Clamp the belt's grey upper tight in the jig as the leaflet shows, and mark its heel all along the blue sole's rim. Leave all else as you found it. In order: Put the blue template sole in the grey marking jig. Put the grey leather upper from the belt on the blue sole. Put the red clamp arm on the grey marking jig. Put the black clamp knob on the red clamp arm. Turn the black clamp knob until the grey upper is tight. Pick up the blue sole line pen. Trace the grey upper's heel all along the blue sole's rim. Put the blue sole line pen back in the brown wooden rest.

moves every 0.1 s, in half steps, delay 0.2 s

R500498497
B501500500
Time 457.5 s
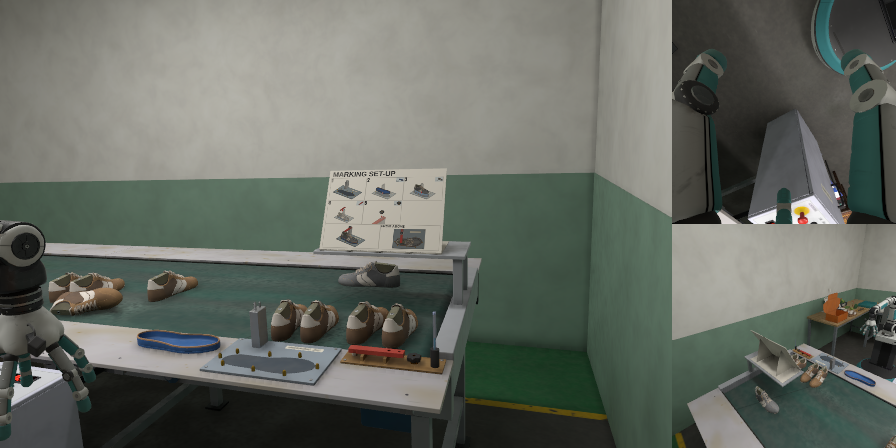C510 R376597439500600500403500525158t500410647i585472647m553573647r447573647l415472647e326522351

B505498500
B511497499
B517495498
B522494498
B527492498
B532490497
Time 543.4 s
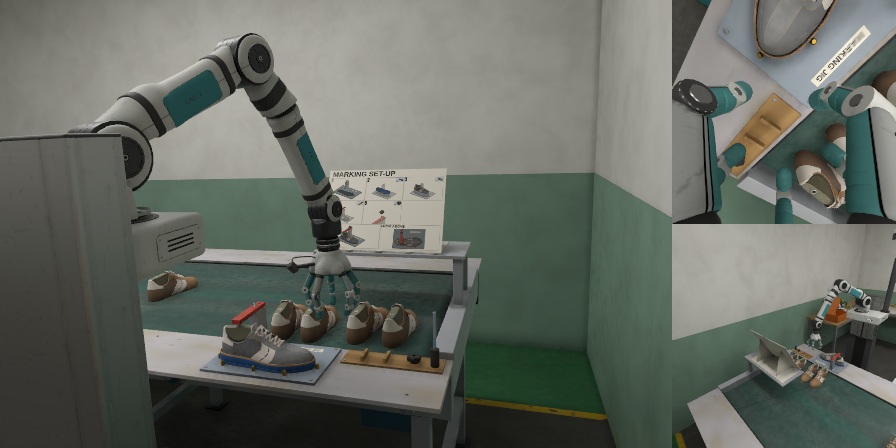C510 R496608563504600498548500588089t500441647i547485647m529540647r471540647l453485647e456461521

R600526474493414498500t500511500i495501500m497496500r503496500l505502500
R605532473493416498500t500511500i495501500m497496500r503496500l505502500
R609542472493434498500t500511500i496501500m498497500r502497500l503501500
R611552470497462497500t500505500i499500500m499498500r501499500l502501500
R588556475500484497500t500504499i493503498m495493498r505494498l508503498
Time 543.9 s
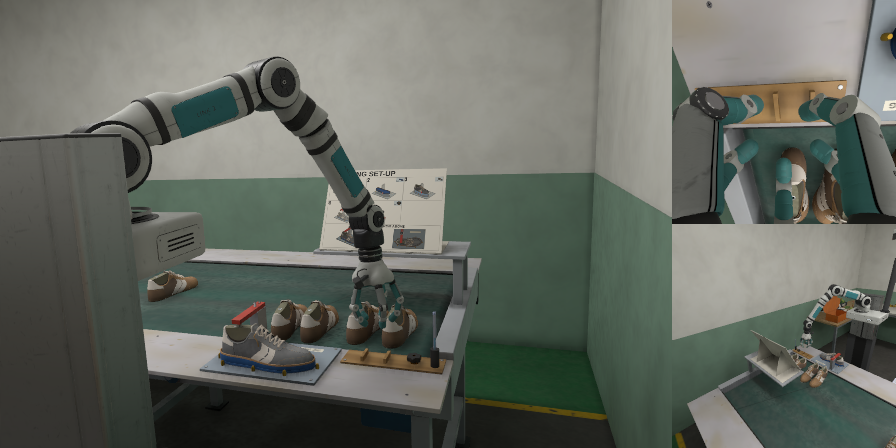C510 R524614557507600496471506596062t500457647i535489647m522530647r479529647l466489647e468475516

R553552484t500502500i499501500m499499500r501499500l501500500
R522534494t500504500
R504512499t500505499i495501498m497496498r503496498l505502498
Rt500501500i501499500m501501500r499501500l498500500
Rt500501500i498500500m499499500r501499500l501501500
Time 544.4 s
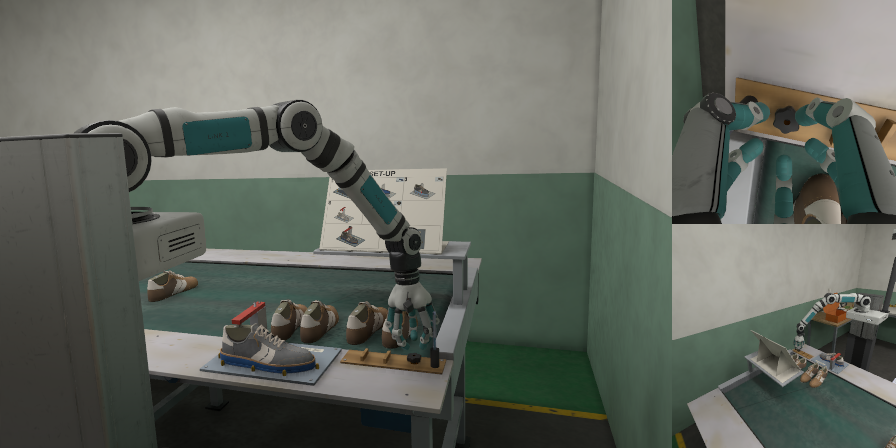C510 R543628551508600496454507589050t500464646i530490646m519526646r481525646l470490646e477495513

R499498499i503499501m502503501r498503501l496499501
hold
R499504499
R496524498499500499500
R493544498497498500500
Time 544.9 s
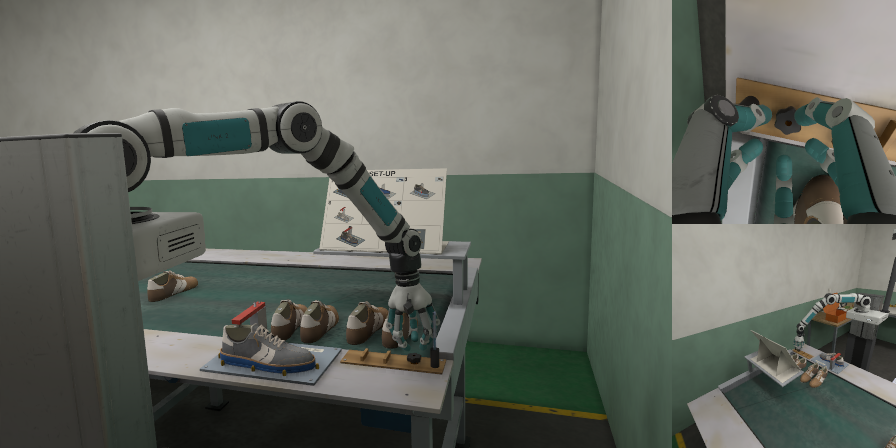C510 R544628552509600496455507589049t500467646i530490646m519526646r481526646l469490646e477495513

R493546498
R499534499
R499516499
R499504499
hold
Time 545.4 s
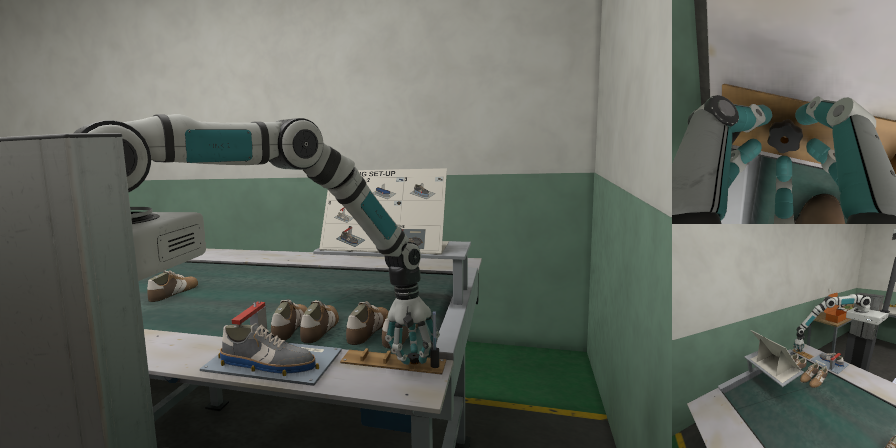C510 R543638551508600495454509588050t500467646i531490646m519527646r481526646l468490647e477504513

Rt500501500i499500500m499499500r501499500l502500500
Rt500505500i496502500m497496500r503496500l505501500
Rt500508500i492503500m495493500r505493500l508502500
Rt500511500i490503500m494491500r506492500l510503500
Rt500511500i489503500m494491500r506491500l511504500
Rt500502499i497501498m498497498r502497498l504502498
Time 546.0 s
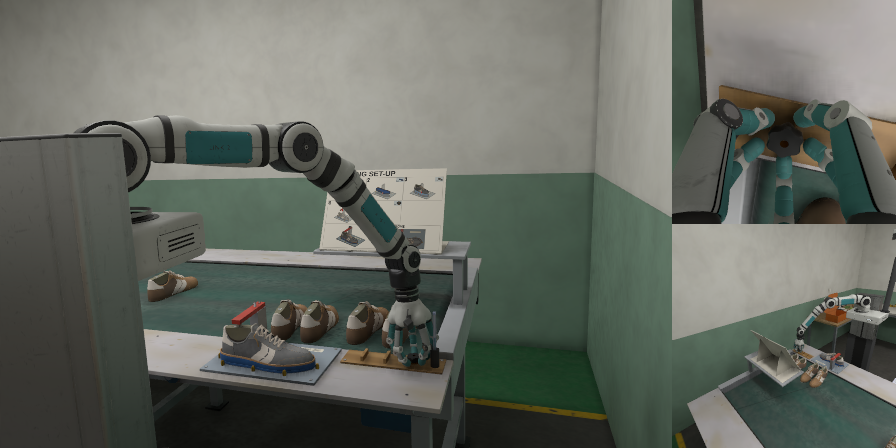C510 R543638552509600495454508588039t500473646i526492646m516522646r484522646l474491647e477504513

Rt500506496i492503495m494492495r506492495l509503495
Rt500511493i486505491m490486490r510487490l515505490
Rr510486491
Rt500511494r509487492
hold
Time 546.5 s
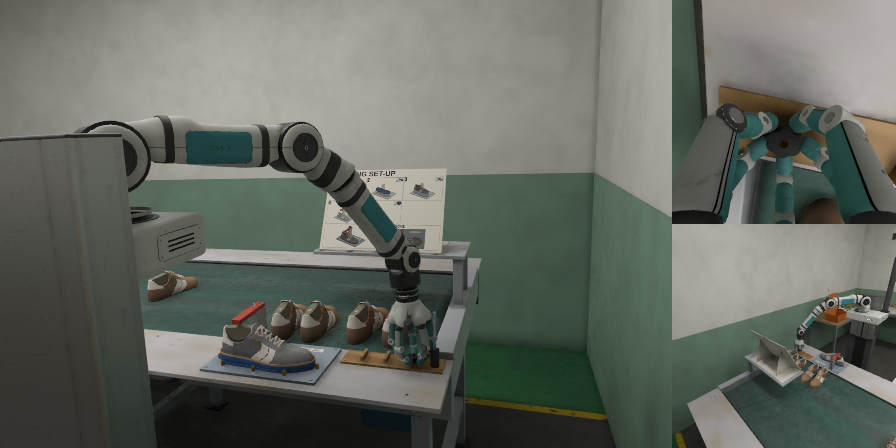C510 R543638552509599495454509588031t500477646i521493645m514519646r487519646l479493645e477504513

hold
Rr508487492l513504493
hold
R496496498
hold
hold
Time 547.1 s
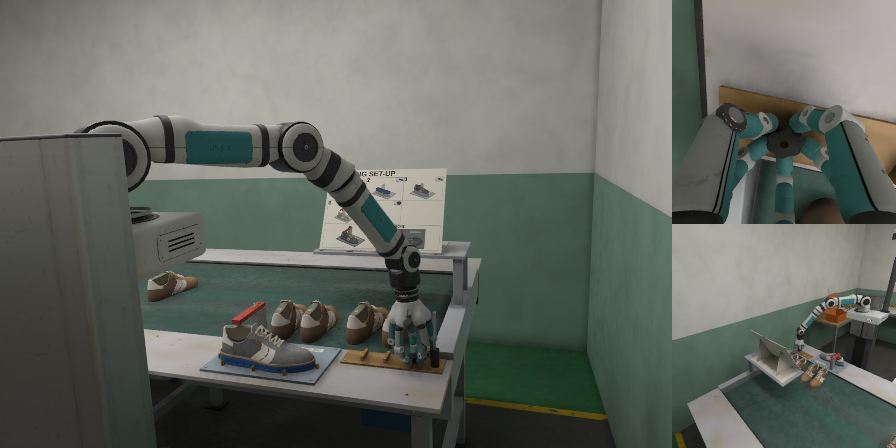C510 R543638552509599495454509588031t500477645i522493645m514519646r487519645l479493645e477504513

R497492500
R497468500
R493440501
R471412507500492500500
R443400517499480501500
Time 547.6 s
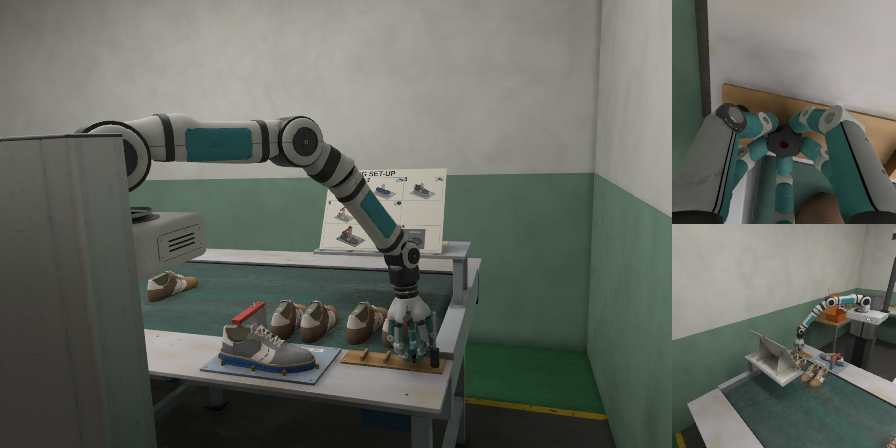C510 R542632552509599495454508588031t500477645i521493645m514519646r487519645l479493645e477498513

R414408530500458503500m491486491l512505493
R392428536500436506500
R382446539498424507500
R379456539497418506500
R375464540500416506500
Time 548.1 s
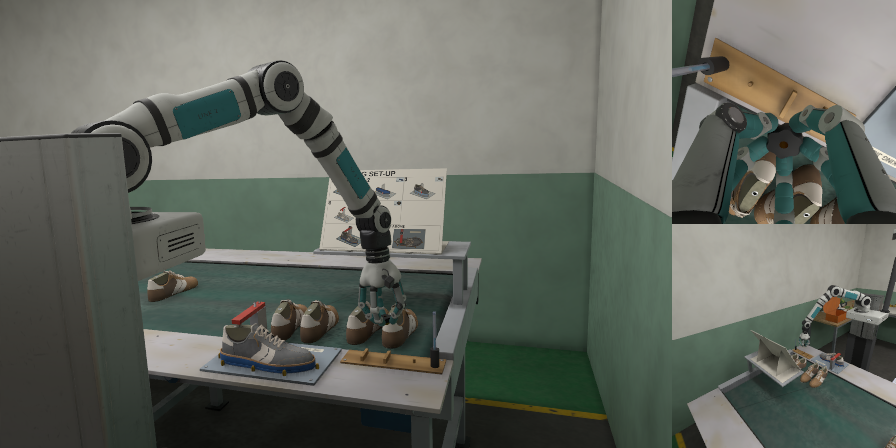C510 R523612558508600498425507566031t500477645i521493645m514519646r487519645l479493645e469475516

R373468542500416506500
R375472540501418504500
R372476540501418504500
R372482540503416503500
R373484542503416500500
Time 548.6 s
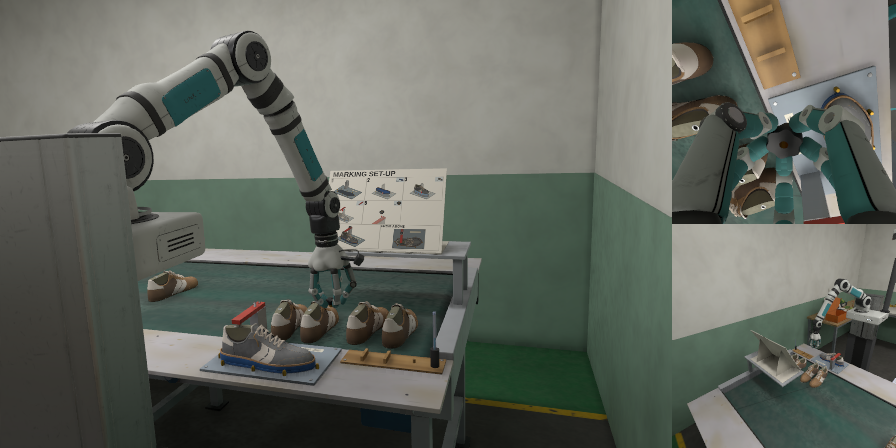C510 R486604571504600502401505488031t500477645i521493645m514519645r487519645l479493645e449457523

R373486542503418500500
R373490542504420502500
R375496540504432502500
R382500536503446500500
R412508528503468500500
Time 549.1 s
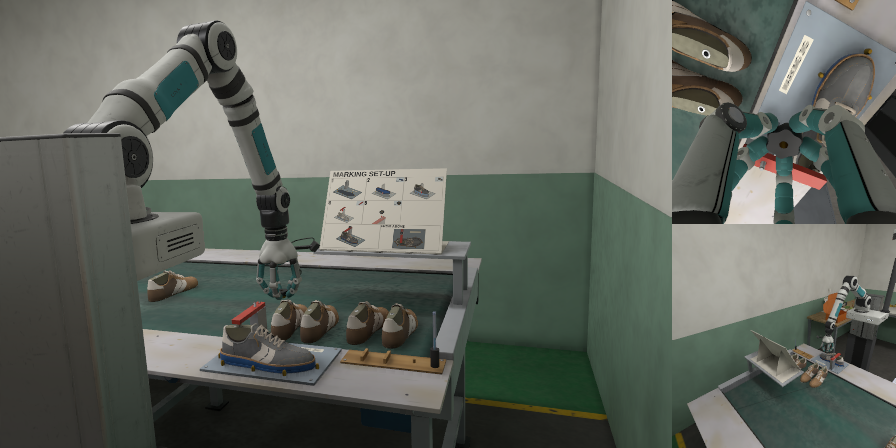C510 R456601581501600507430506429031t500477645i521493645m514519645r487519645l479493645e435452527

R444516518501488501500m492485491l512505494
R474512507
R493504501501500501500
R503498497
hold
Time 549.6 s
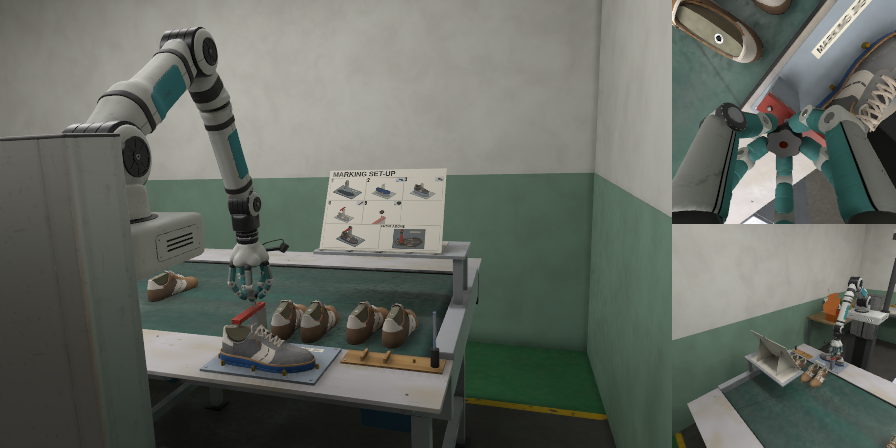C510 R438604587500600508446507416031t500477646i521493645m514519645r487519645l479493645e424453532

hold
hold
R503498497
hold
R503498497
hold
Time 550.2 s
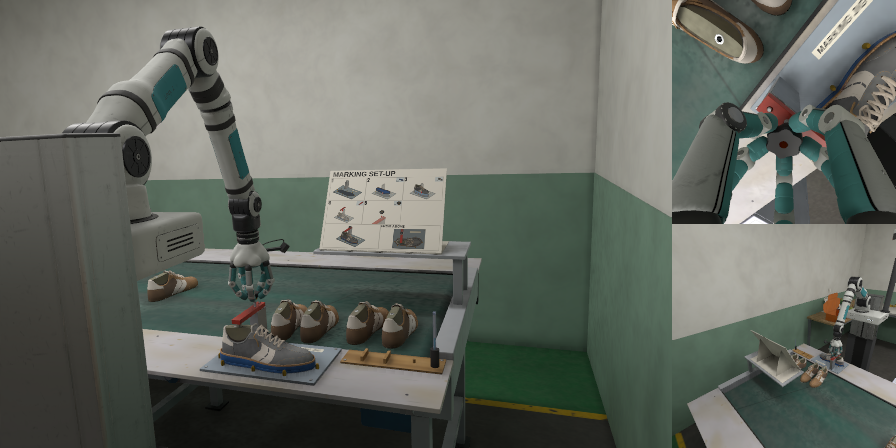C510 R439604587500600508446507416031t500477646i521493645m514519645r487519645l479493645e425453532

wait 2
R503500497500502500500
R504502499501504501500
R504506499501504501500
R503508497
R502510496
R500510497
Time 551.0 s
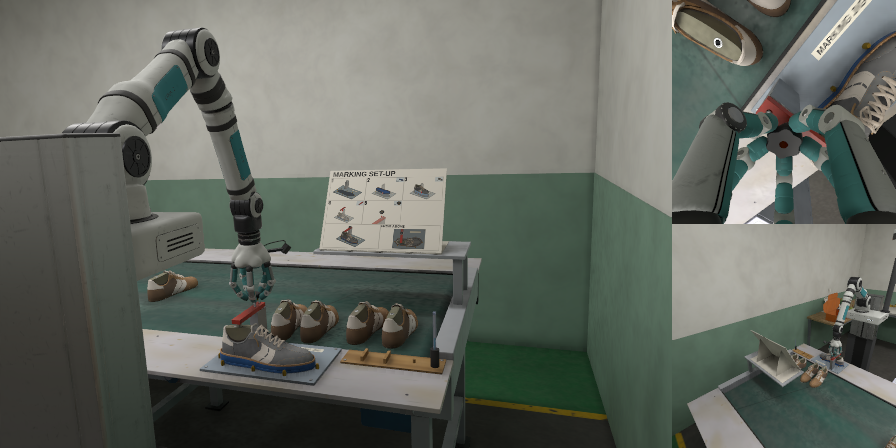C510 R439605587500600508444507418031t500477646i521493645m514519645r487519645l479493645e425454533

R500510497i488506493r507487493
R501506499
hold
hold
Rt500509496i491504495m493489494r506490495l509503496
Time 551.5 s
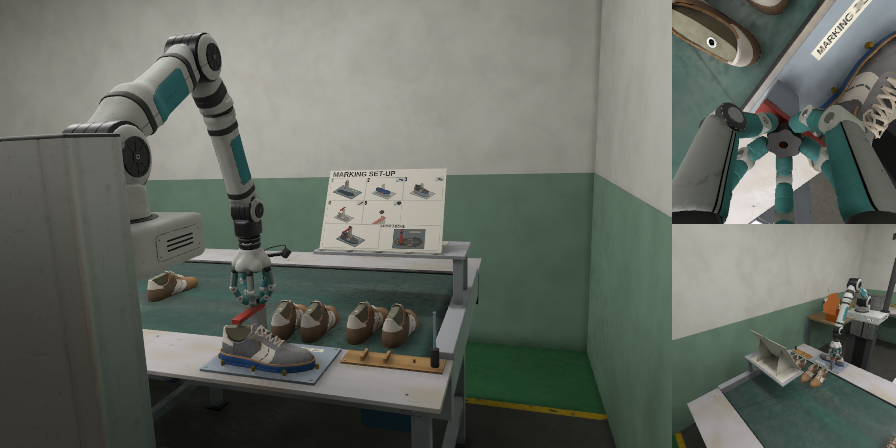C510 R439607587500600508444507418031t500477645i521493645m514519645r487519645l479493645e426456534

R501498499500498500500t500503499i497501499m498496498r502497499l503501499
R501498499497494500500t500499500i501500500m501500500r500501500l499500500
R501498499494492500500i499500500m500499500r500500499l500500499
R501496499492486500500i500500499m500499500
R501496499490482498500i499500500r501498500l501501500
R501498499492486500500t500505498i493502497m495493496r505493497l507503497
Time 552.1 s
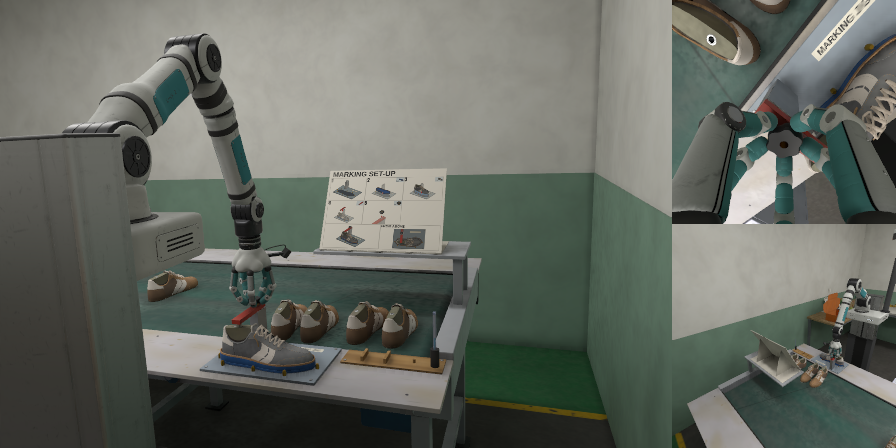C510 R439607587499600506447505416034t500475646i523493646m515521646r486520646l477492646e425456534

R500498497494490500500t500509496i487504494m492488493r509488494l513505494
R500498497t500510496i485504493m490486492r510487492l515505493
Ri486504493l514506493
hold
hold
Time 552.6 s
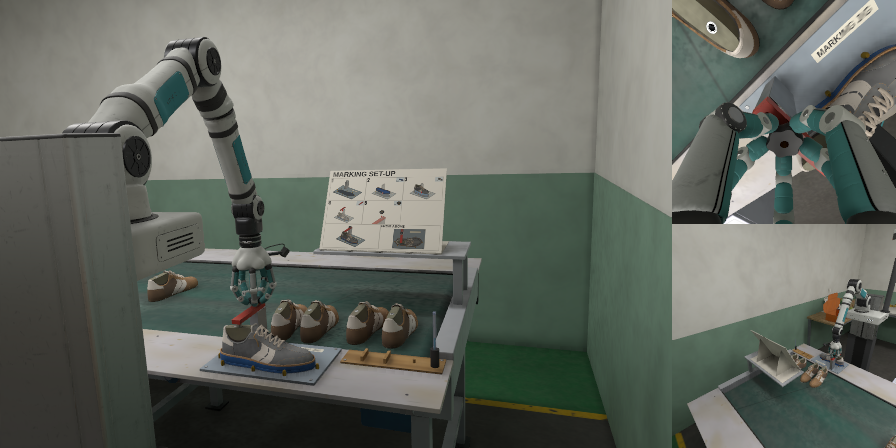C510 R439607587500600500456500410031t500477645i522493645m514520646r486518645l479492645e425458535

R501498499500542500500m492487492
R501498499500586500500
R500498497500604500500
R500498497500604500500
R500498497500604500500
R500498497500604500500i486505493r507488493
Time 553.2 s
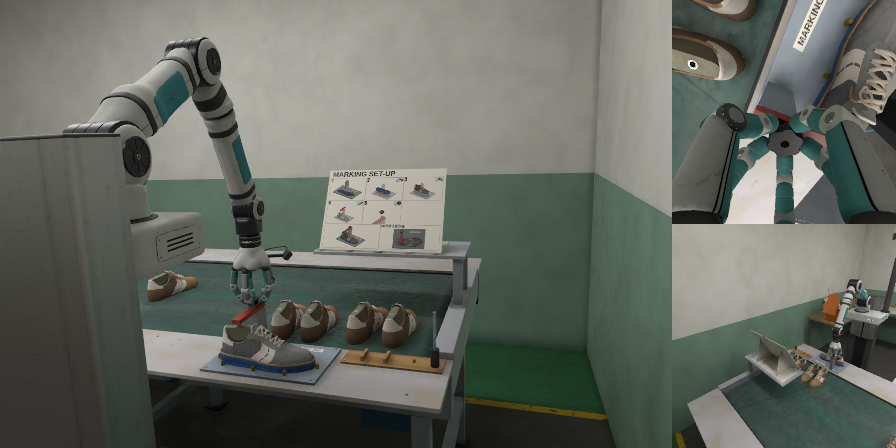C510 R439607587500600500414500450031t500477645i522493645m514520646r487519645l480493645e425458536

R500498497500604500500
R500498497500606500500
R500498497500606500500
R500498497500604500500
R500498497501604501500
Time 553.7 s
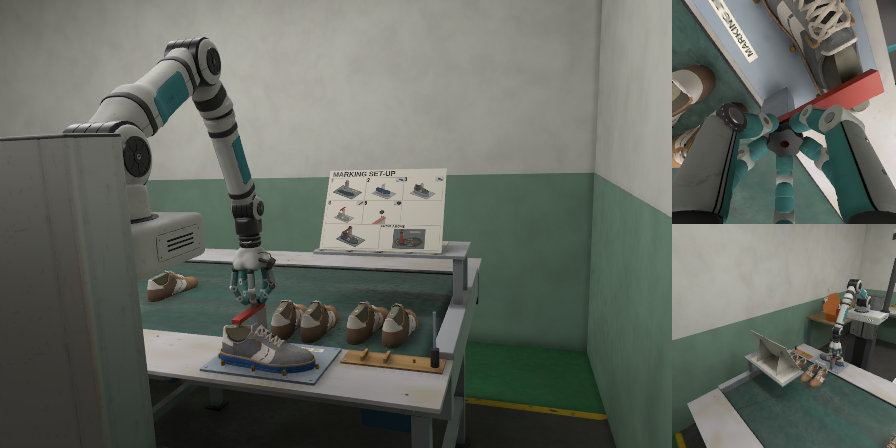C510 R439607587500600500406500533031t500477645i522493645m514519646r487518645l479493645e425458536

R501498499501606501500
R501498499500606500500
R500498500500604500500
R500498500501604501500i486506492m491488493r507488493
R500498500501606501500
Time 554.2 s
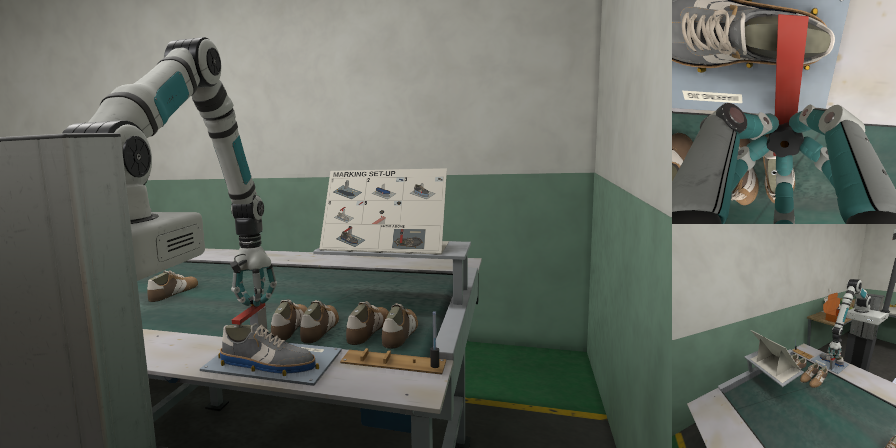C510 R439607587501600499483501599031t500477645i522493645m514519646r487518645l479492645e425458536

R500498500500606500500
R500498500501604499500
R501498499501604499500
R501498499503604500500
R501498499501606501500
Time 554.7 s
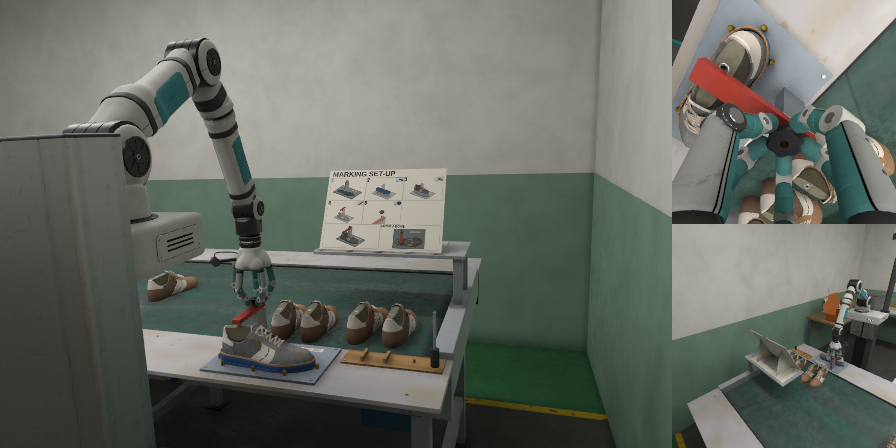C510 R439607587500600499571500570031t500477645i521493645m514520646r487518645l479492645e425458536

R501498499500606500500
R501498499500604500500
R501498499501604499500
R501498499501606499500
R501498499500606500500
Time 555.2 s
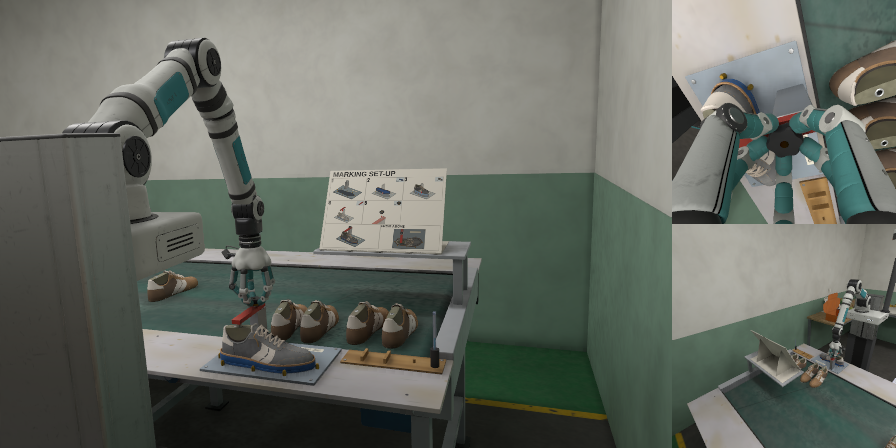C510 R439608587500600499598500482031t500477645i521493645m514520646r487518645l479492645e425458536

R501498499500604500500
R501498499501604499500
R501498499501604499500t500505498i493503497m495493497r504493497l507503497
R501498499500604500500t500501500i499500500m500499500r500499500l501500500
R503498497500580500500t500499500i501500500m501500500r499500500l499500500
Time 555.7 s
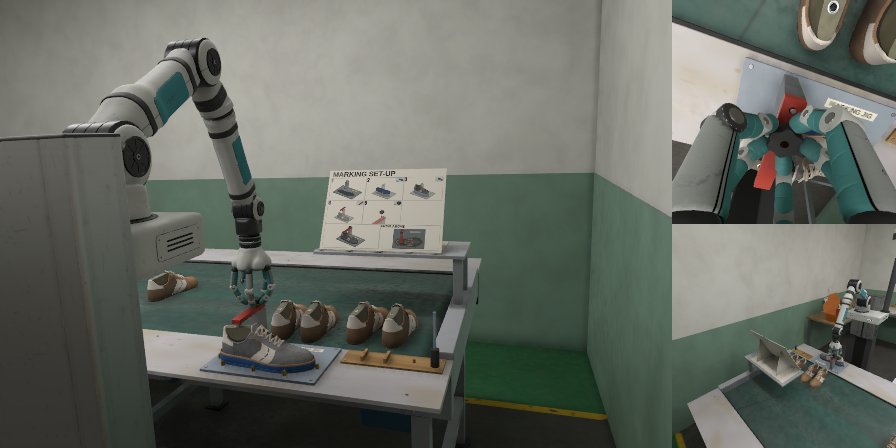C510 R439608587500600500550500413031t500478645i521493645m514520646r487518645l479492645e425458536

R503498497500502500500
R500498497500428500500t500499499i501500499m500500499r500500499l499500499
R500498497500396500500t500499499m500501499r500501499
R502498496500394500500t500495500i504498499m502504499r499504499l496500499
R503498497500396500500t500494501i506496500m504505500r497506500l493499500
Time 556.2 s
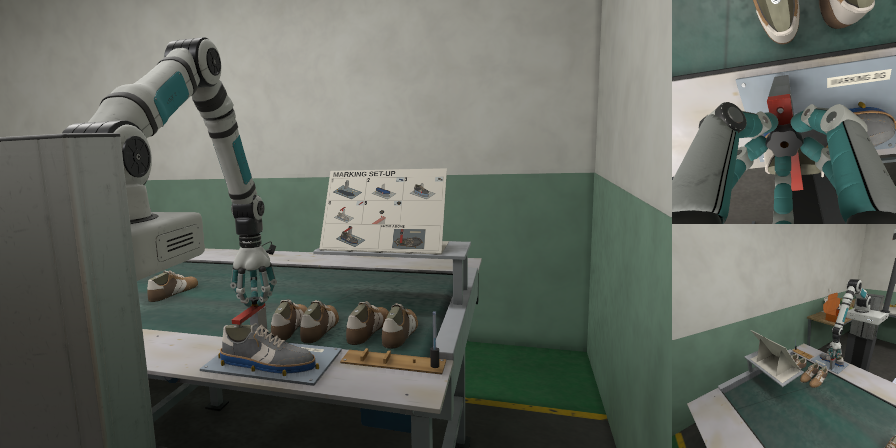C510 R439607587500600500524500403034t500476645i523494645m515521646r484520646l477491646e425458536

R501498499500396500500t500494501i506497501r497507500l493498501
R500500497500394500500t500496501i504498502m502502501r497504501
R500498497500394500500m501501501r499501501
R500498497500396500500i501500501l499500501
R501498499500396500500
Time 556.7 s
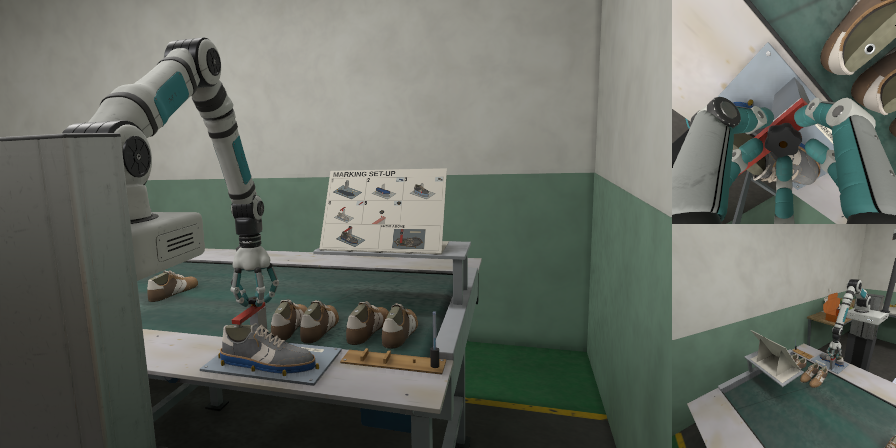C510 R439607587500600500594500465047t500469646i530490646m518526646r481526646l470490646e425458536

R502498496500396500500
R502498496500396500500
R501498499499396501500
R501498499499394501500
R501498499501394501500t500501500i499500500m499499500r501499500l501501500
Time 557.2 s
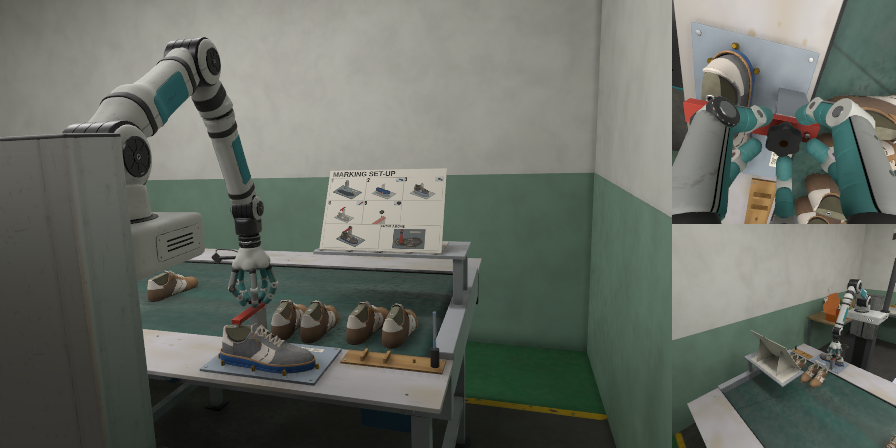C510 R439607587501600500576500565048t500469646i531490647m519526647r481526646l469490647e425458536

R500498497501396501500i497501499m498497499r502498499l503501499
R500498497500396500500t500499500i499500500m500499500r500499500l501500500
R500498497500396500500t500501500i499500500m499498500r501499500l502500500
R501498499500396500500t500505498i493502497m496494497r504494497l507502497
R503498497500396500500t500510496i487504494m492489494r508489494l514505494
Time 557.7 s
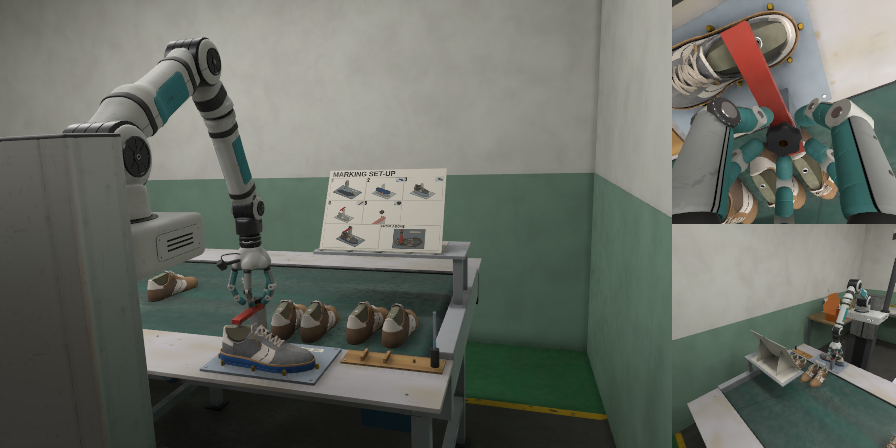C510 R439607587500600500490500600046t500469646i529491646m518525646r482525646l471490646e425458536

R502498496500396500500t500499500i500500501m500499500r500500501l500501500
R500498497500396500500t500497502i505499503m503504503r497504503l495499503
R500498497500394500500t500495503i506498503m505506503r496506503l492498503
R501498499500394500500i503499501r498503501l496498501
R501498499500396500500m501501500
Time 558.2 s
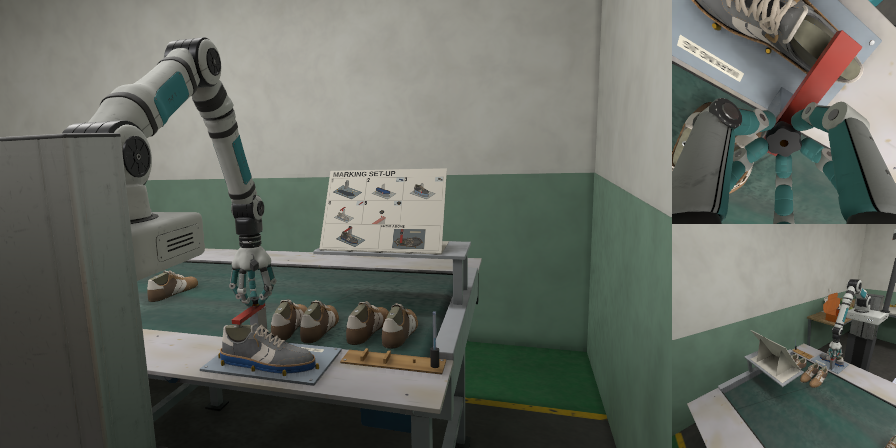C510 R439607587500600499413500549041t500471646i527491646m516522646r484523646l474492646e425458536

R501498499501396501500
R500498497501396501500
R502498496500396500500t500502500i499500500r501499500
R502498496500394500500t500505500i496501500m498497500r503496500l503501500
R501498499500394500500t500506500i495502500m496494500r505494500l507502500
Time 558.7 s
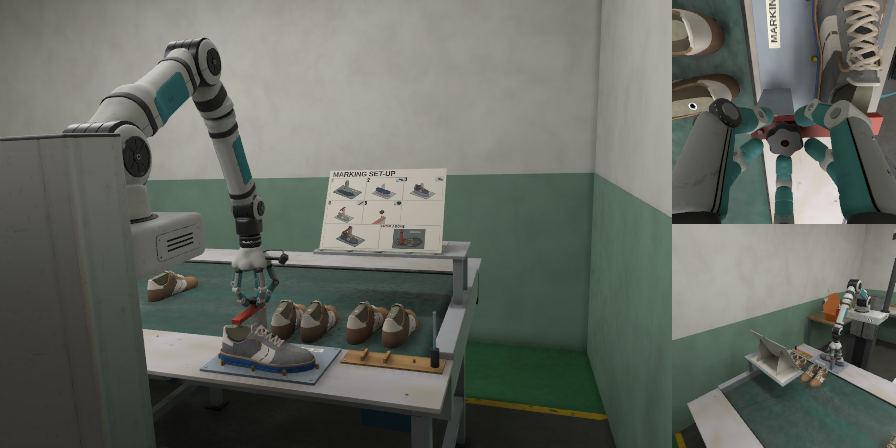C510 R439607587500600500406500465045t500469647i529491647m518524646r482525647l471490646e425458536

R501498499500418500500t500506500i495502500m494492500r503496500l510503500
R500498497501460501500t500506500i495502500m497496500r503495500l504502500
Ri495502500m500500499r503496500l505502500
Rt500504498i496501498m497495497r503496498l504502498
Rt500508495i490503494m492489494r507491494l510504494
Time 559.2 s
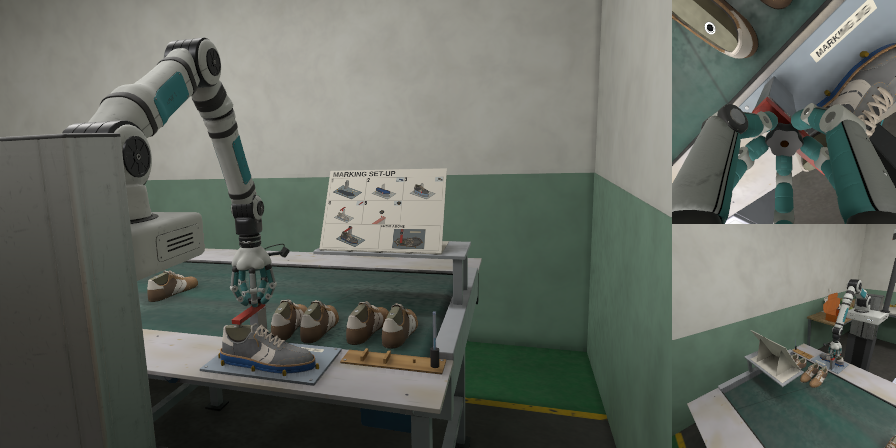C510 R439607587500600499456499410033t500476647i524492647m515520648r486520647l478492647e425458536

R500500497500524500500t500509495i489503493m491487493r508490493l512505493
R501498499500564500500m491488494r507490494l511505494
R501498499500594500500i490503495m491489494
R501498499501604499500i489504495
R501498499501604499500t500510495i487504494m489488493r507489493l513505494
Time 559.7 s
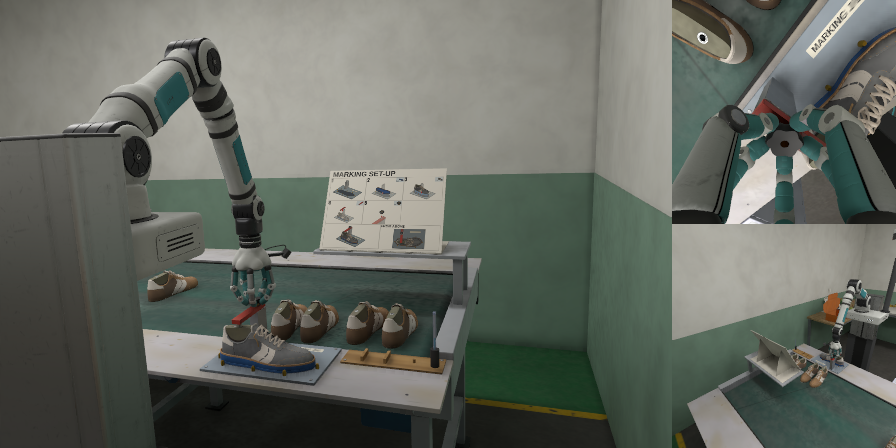C510 R439608587500600500438499421030t500478647i522493646m515519646r487518646l479492646e425458536

R500498497500604500500t500511495i486505493m488486492r508487492l514506493
R500498497500606500500t500512494i485505492m488486491r509487492l515506492
R501498499500606500500
R500498497500604500500
R500498497500604500500
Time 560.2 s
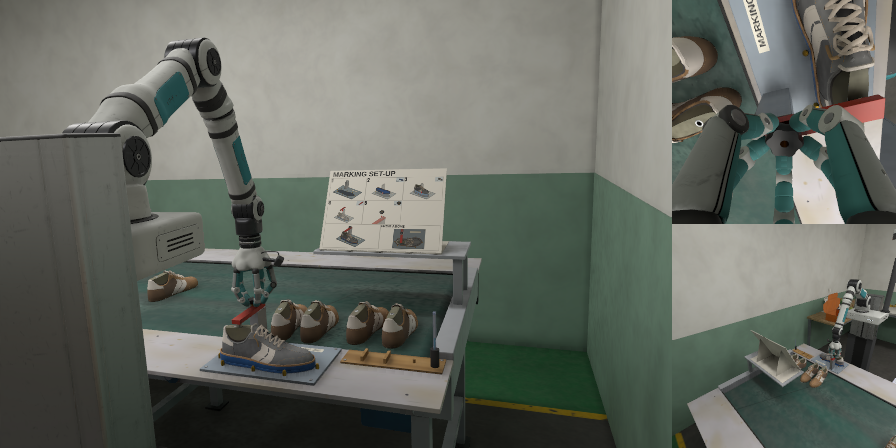C510 R439608587500600500400500505030t500478647i522493646m514519646r487518646l479492646e425458536

R500498497500604500500
R500498497500606500500
R501498499500606500500
R501498499500604500500
R501498499500604500500
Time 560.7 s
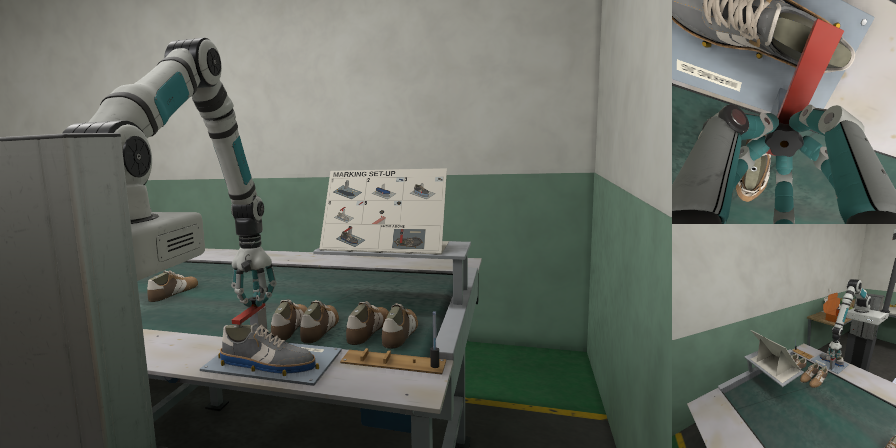C510 R439608587500600500456500590030t500478646i522493646m514519646r487518646l479492646e425458536

R501498499500604500500
R500498500500606500500
R500498500501606499500
R501498499501604499500
R501498499501604501500
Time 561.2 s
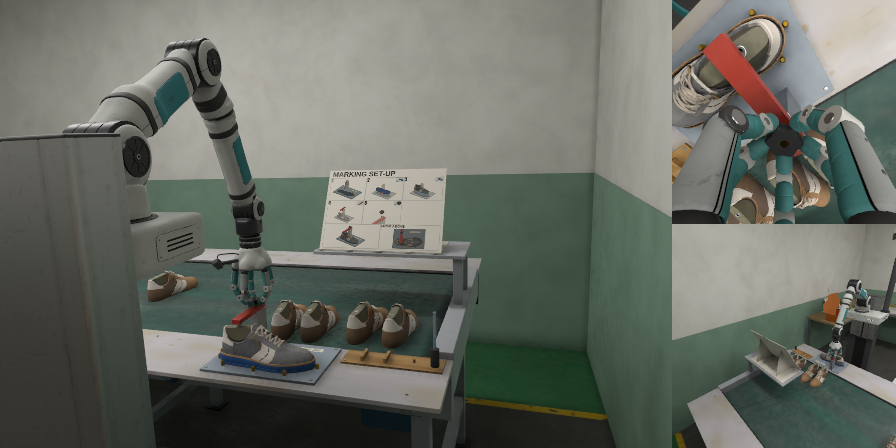C510 R439608587500600499549501587030t500477647i522493646m514519646r487518646l479492646e425458536

R501498499501604501500
R501498499500606500500
R500498500500606500500i486505493m488487492l515508492
R500498500500604500500
R501498499501604499500
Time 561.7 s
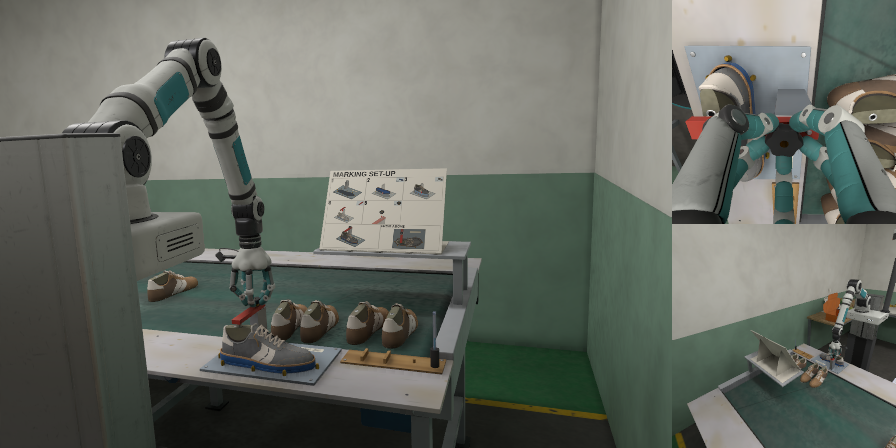C510 R439608587500600499600500510030t500478646i522493646m514519646r487518646l479492646e425458536

R501498499501604499500
R501498499500606500500
R501498499500606500500
R501498499500604500500t500509495i489504494m491489493r507489493l512506493
R501498499501604499500t500504498i496501498m496496498r503496498l505502498
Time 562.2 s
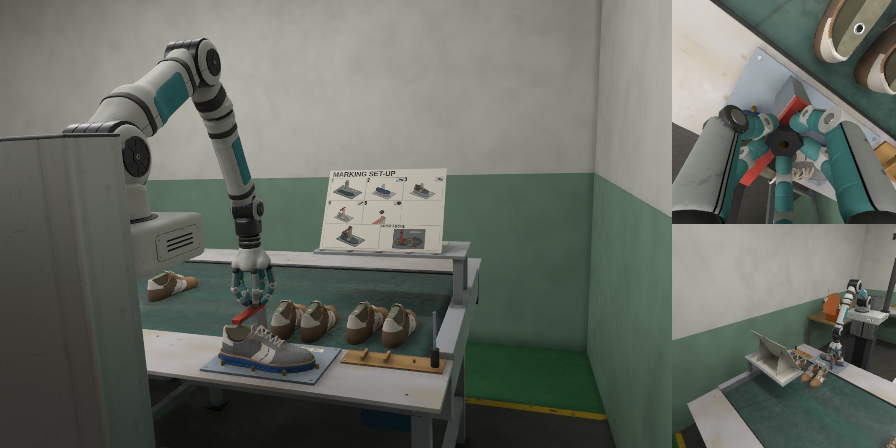C510 R439608587500600499565499424030t500478646i522493646m514519647r487518646l479492646e425458536

R501498499501602499500t500499500i500499500m500500501r500499500l500499500
R501498499501542501500i501500500m501500500r500501500l499500500
R503498497501458501500t500499500i501500500m500500499l499500500
R503498497500408500500t500499500m500500499r500500499l499500500
R500498497500394500500t500497500i502499500m501502500r499501500l498500500
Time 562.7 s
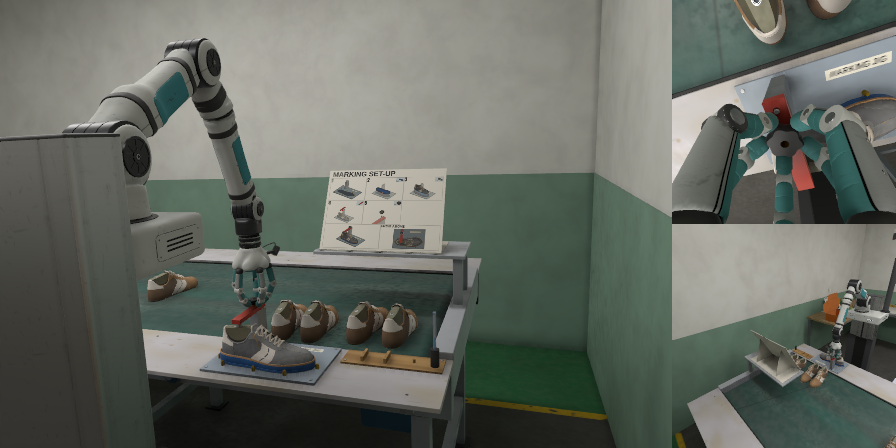C510 R439608587500600500501500400033t500476647i523493646m515521648r486520647l478492647e425458536

R500498497500394500500t500494500i506497500m504505500r497505499l494500499
R502498496500396500500t500493500i507497500r497507499l493499499
R502498496500396500500i505498500l495499500
R500498497501396501500r498502500
R501498499501394501500
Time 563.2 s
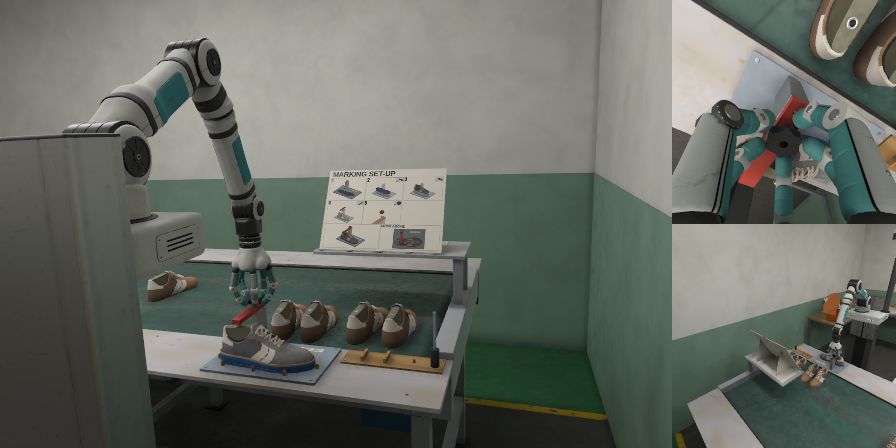C510 R439608587500600499585499448045t500470646i529491646m518524647r482525646l472491646e425458536

R503498497500394500500
R500498497500396500500
R500498497500396500500
R500498497500396500500
R501498499500396500500
